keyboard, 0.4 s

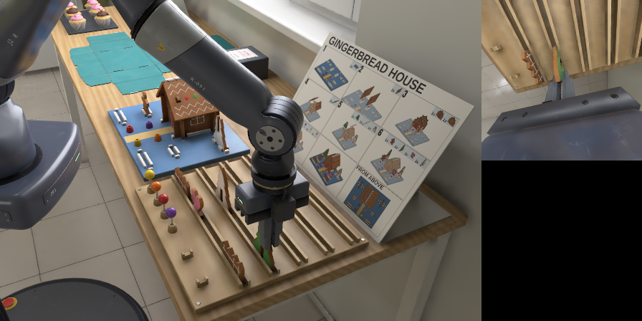R 54 556 573, 0 100 0, 89 0 45, 6. Base. Camera 620, 0 57 83, 100 -1 0

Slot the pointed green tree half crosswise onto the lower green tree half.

> a4 r61 w9 q2 x3
